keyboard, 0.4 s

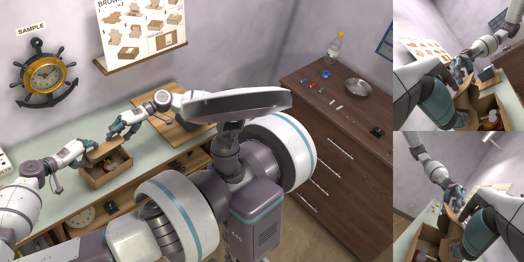R -205 1210 1019, -54 76 -38, -62 -65 -44, 36, tips 21 19 153, 21 96 154, 9 54 93. L -295 1206 927, 37 75 54, -44 66 -61, 36, tips 21 -19 153, 22 -96 154, 9 -54 92. Base. Camera 1367, 8 74 67, 99 -11 0

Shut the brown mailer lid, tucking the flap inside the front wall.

R> d17 f20 s14 k2 q11 j1 x1 L> d13 f21 s18 i1 e12 l2 x1
